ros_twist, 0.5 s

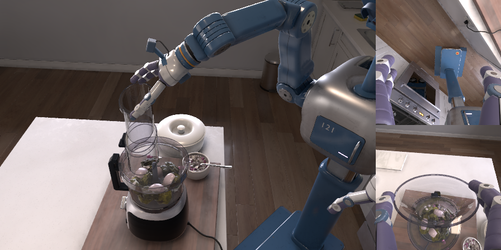R 688 -322 559, 57 -50 -65, -62 -78 6, 122, tips 0 -78 144, 12 54 149, -12 69 146. L 547 226 471, 0 0 -100, 0 -100 0, 126, tips 0 75 145, 12 -74 147, -12 -74 147. Camera 1008 227 988, -51 -57 -65, -75 66 1

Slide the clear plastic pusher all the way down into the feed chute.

right_twist: {linear: {x: 0.000, y: 0.010, z: -0.004}, angular: {x: -0.01, y: 0.00, z: -0.04}}
right_gripper: {position: 0.107}
right_thumb: {thumb_x: 0.000, thumb_y: 0.000, thumb_z: 0.000}
right_index: {index_x: 0.000, index_y: 0.000, index_z: 0.000}
right_middle: {middle_x: 0.000, middle_y: 0.000, middle_z: 0.000}
left_twist: {linear: {x: 0.000, y: 0.000, z: 0.000}, angular: {x: 0.00, y: 0.00, z: 0.00}}
left_gripper: {position: 0.126}
left_thumb: {thumb_x: 0.000, thumb_y: 0.000, thumb_z: 0.000}
left_index: {index_x: 0.000, index_y: 0.000, index_z: 0.000}
left_middle: {middle_x: 0.000, middle_y: 0.000, middle_z: 0.000}
